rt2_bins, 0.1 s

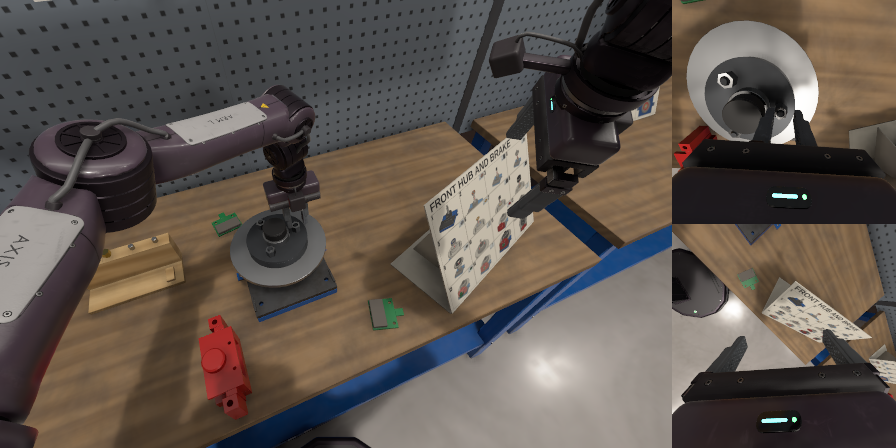R 444 -236 454, 29 0 -96, 94 -19 28, 110. L 613 91 151, 0 0 -100, 36 -93 0, 27. Base. Head 0 50. Camera 133 -2 720, 63 0 -77, 0 -100 0

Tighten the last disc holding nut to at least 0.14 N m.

0 128 128 128 128 128 128 0 128 129 127 128 128 168 192 128 128 128 128 128
